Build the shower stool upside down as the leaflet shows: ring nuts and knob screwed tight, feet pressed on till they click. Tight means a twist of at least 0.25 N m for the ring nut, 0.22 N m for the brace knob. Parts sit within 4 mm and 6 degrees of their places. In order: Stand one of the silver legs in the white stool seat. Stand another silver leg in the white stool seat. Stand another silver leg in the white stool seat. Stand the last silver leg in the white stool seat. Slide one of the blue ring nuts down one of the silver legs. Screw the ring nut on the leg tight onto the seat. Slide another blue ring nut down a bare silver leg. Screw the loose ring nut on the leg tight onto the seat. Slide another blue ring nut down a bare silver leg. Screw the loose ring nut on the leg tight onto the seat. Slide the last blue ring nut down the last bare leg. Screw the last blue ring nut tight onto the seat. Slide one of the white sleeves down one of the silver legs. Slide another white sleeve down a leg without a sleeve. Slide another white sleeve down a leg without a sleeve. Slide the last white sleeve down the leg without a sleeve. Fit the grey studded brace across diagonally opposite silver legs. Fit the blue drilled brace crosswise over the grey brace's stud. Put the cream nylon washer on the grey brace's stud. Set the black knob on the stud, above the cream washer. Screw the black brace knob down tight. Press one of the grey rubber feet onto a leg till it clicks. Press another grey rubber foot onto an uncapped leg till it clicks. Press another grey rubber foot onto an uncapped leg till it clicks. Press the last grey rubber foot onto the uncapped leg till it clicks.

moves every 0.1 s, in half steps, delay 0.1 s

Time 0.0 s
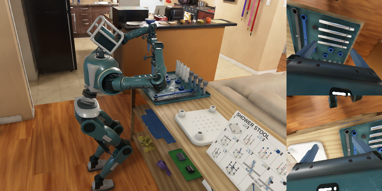C528 R530659613501600500465500594110e530638546 L524648715501600500465500594110e460627738

hold
R500494500 L500494500
R500482500e500482500 L500482500e500482500
R500464500e500464500 L500464500e500464500
R500452500e500452500 L500452500e500452500
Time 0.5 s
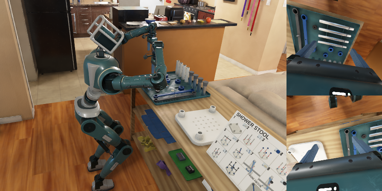C528 R530655613501600500465500594110e530635546 L524644715501600500465500594110e460623738

R500444500e499450503 L500444500e501450497
R500450500e501454502 L500450500e501454497
R500456500e501458502 L499456498e500458500
R500458500e500458500 L500458500e500458500
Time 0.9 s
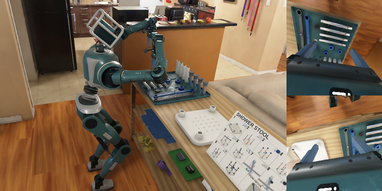C528 R530646613501600500465500594110e530627546 L523634715501600500465500594110e460615738

R500460500e500458500 L500460500e500458500
R498472501e500464496 L500472500e497464504
hold
hold
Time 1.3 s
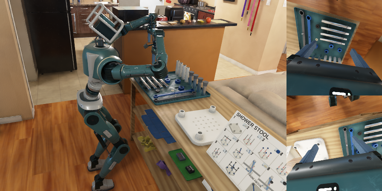C528 R530639613501600500465500594110e530619546 L523627715501600500465500594110e460607738

R502502499
hold
hold
B502501500
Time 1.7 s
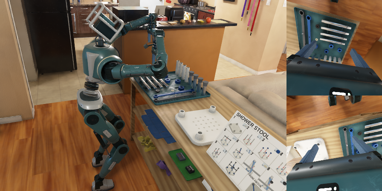C528 R530639613501600500465500594110e530618546 L523628715501600500465500594110e460607738

B510505501
B522511501
B529515502
B527513501
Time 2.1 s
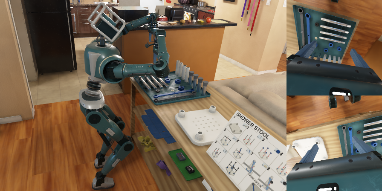C528 R534639617501600500465500593110e533618549 L527627720501600500465500593110e463607742

hold
hold
hold
hold
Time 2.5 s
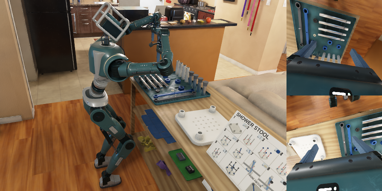C528 R538639621501600500464500593110e538618555 L531627724501600500464500593110e468607747

hold
hold
hold
hold
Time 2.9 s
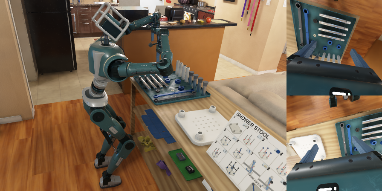C528 R538639622501600500464500593110e538618555 L531628724501600500464500593110e468607747

L503502496497500499500
L508504485494500496500
L515506468488498495500e503496496
L522510451483496493500e503496496
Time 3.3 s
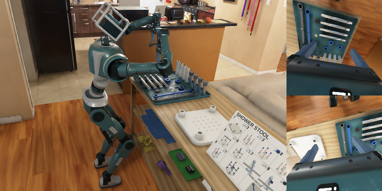C528 R538639622501600500464500593110e538618555 L532628722502600497464504593110e468607747

L526510433475494490500e504498495
L531512415465490489500e507500496
L533506398459486490500e506500495
L533500384452482493500e508498494
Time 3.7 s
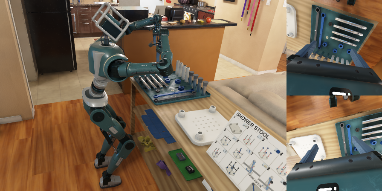C528 R538639622501600500464500593110e538618555 L539630704510596474459528587110e469606746

L533494375445478497500e508498494
L530484370438474502500e508500494
L528474371434468507500e508500494
L529464377431464515500e508502494
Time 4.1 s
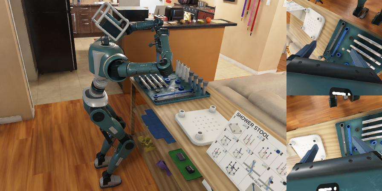C528 R538639622501600500464500593110e538618555 L545628678517578440445558560110e471606744

L532456387428458521500e508500494
L538454402427456528500e507498492
L542454420430454534500e507498492
L548456440432452539500e510500493
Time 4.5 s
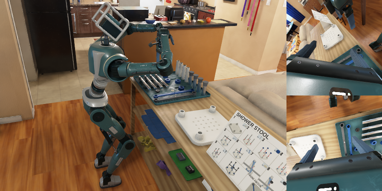C528 R538639622501600500464500593110e538618555 L551620659526549417425564515110e472606743

L551464458438452541500e508500494
L553474475440454542500e506500495
L554484491447456541500e506502495
L550494501454458537500e506500495
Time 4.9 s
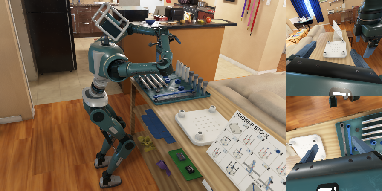C528 R538639622501600500464500593110e538618555 L562613651544522413413535465110e474605741

L544502507461462533500
L537506510468468530500
L531510511474474524500
L522510511481482516500
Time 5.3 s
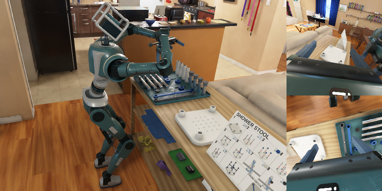C528 R538639622501600500464500593110e538618555 L570613653561512422421501438110e476605740

L513506507489490510500
hold
L500500500500498500500
L500500500
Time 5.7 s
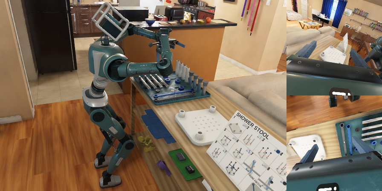C528 R538639622501600500464500593110e538618555 L573614654566511425426492433110e476606740

hold
hold
L501502502498498501500
L506504504496494505500
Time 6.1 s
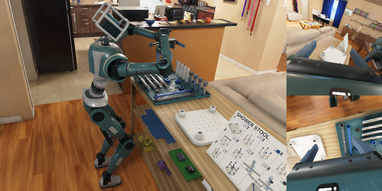C528 R538639622501600500464500593110e538618555 L573614654566511426426492433110e476606740

L512508510490490512500
L519514515484482517500
L525522523478474523500
L529534530474466529500
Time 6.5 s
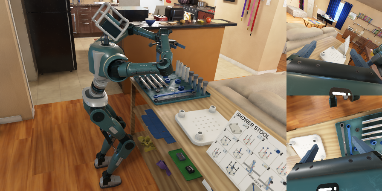C528 R538639622501600500464500593110e538618555 L576616656572511432434479427110e476605739

L530546541471458535500e502496495
L527562553467452541500
L522582565467444546500
L512598577467436550500
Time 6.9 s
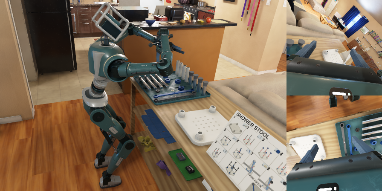C528 R538639622501600500464500593110e538618555 L582629668588522457475445420110e477605738

L495614586469430554500
L474624594472426555500
L450632600477420557500
L424636602484416557500e511500490
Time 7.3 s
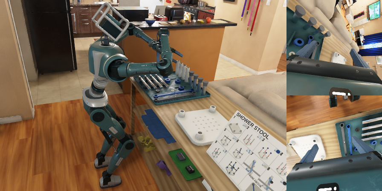C528 R538639622501600500464500593110e538618555 L580651684588547491530431434110e478605737

L400630598492416558500e510496488
L378612591499418555500e510498488
L363594584505420554500e510500488
L352574576513424552500e510500488
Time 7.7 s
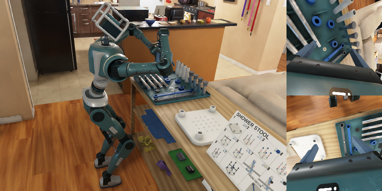C528 R538639622501600500464500593110e538618555 L555679706549580536587456479110e480605735

L355550563518432549500e510500488
L360528551523440545500e509500491
L372510541523450540500e507500492
L390498531522458534500
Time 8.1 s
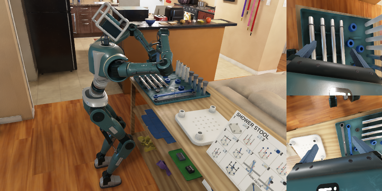C528 R538639622501600500464500593110e538618555 L526686717502581558598486516110e481605734

L413490522521468528500
L433488514516476523500
L454490508513484516500
L476494506507490510500
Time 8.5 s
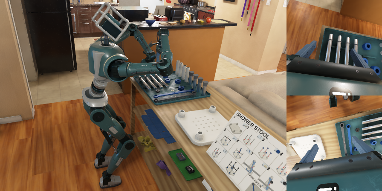C528 R538639622501600500464500593110e538618555 L512685721479573565595498533110e481605733

hold
hold
hold
L500542500500500500460
